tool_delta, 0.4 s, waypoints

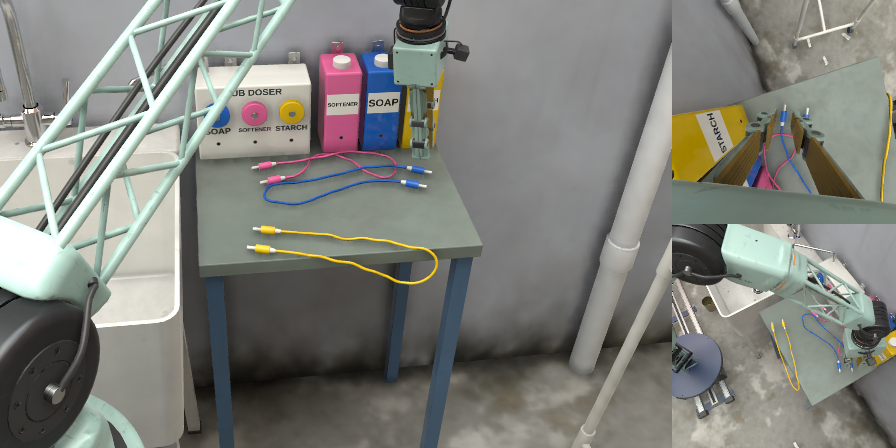R 207 849 1354, 12 99 4, -28 7 -96, 30. Base. Camera 926, 2 62 79, 100 -4 0

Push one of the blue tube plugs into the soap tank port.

R478499550499500501492 B500500500
